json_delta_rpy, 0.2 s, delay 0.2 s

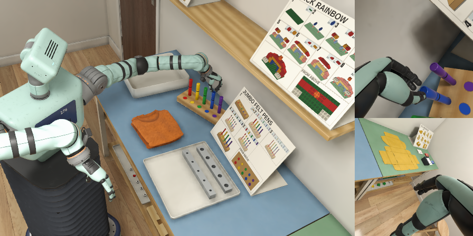R 478 -144 1187, 0 0 -100, 100 0 0, 81, tips 13 -10 103, 18 89 104, 3 90 105. L 354 771 946, 1 0 -100, -62 -78 0, 12, tips 13 -27 105, 18 -51 106, 3 -52 106. Base. Camera 1005 -553 2064, -41 62 -67, 81 58 5

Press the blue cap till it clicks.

{"left": {"grip": 0.00, "thumb": {"thumb_x": 0.4, "thumb_y": -6.5, "thumb_z": -1.9}, "index": {"index_x": 0.1, "index_y": 5.6, "index_z": -1.6}, "middle": {"middle_x": 0.0, "middle_y": 2.6, "middle_z": -1.3}}}
